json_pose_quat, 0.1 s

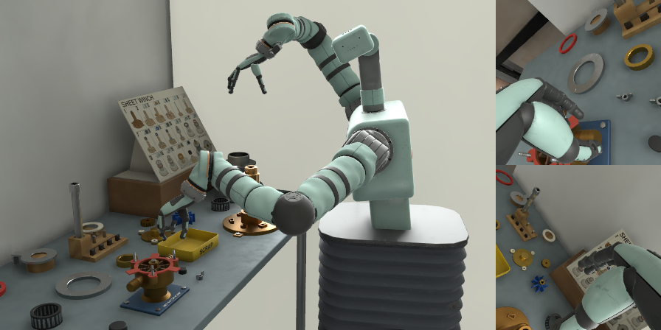R 404 1 442, 0 0 -100, 100 0 0, 81, tips 13 -10 103, 18 89 104, 3 90 105. L 525 361 122, 0 0 -100, -91 -42 0, 20, tips 13 -17 105, 13 -62 105, 5 -37 62. Base. Camera 63 1647 667, 20 -95 -26, -98 -20 -1
{"right": {"position": [0.404, 0.001, 0.442], "rotation": [0.000, 0.707, 0.707, 0.000], "gripper": 0.081, "thumb": [0.013, -0.010, 0.103], "index": [0.018, 0.089, 0.104], "middle": [0.003, 0.090, 0.105]}, "left": {"position": [0.525, 0.361, 0.122], "rotation": [0.000, -0.844, 0.537, 0.000], "gripper": 0.020, "thumb": [0.013, -0.017, 0.105], "index": [0.013, -0.062, 0.105], "middle": [0.005, -0.037, 0.062]}, "base": [0.000, 0.000, 0.000]}

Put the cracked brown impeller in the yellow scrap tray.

{"left": {"position": [0.528, 0.389, 0.136], "rotation": [0.000, -0.844, 0.537, 0.001], "thumb": [0.012, -0.016, 0.105], "index": [0.012, -0.063, 0.105]}}
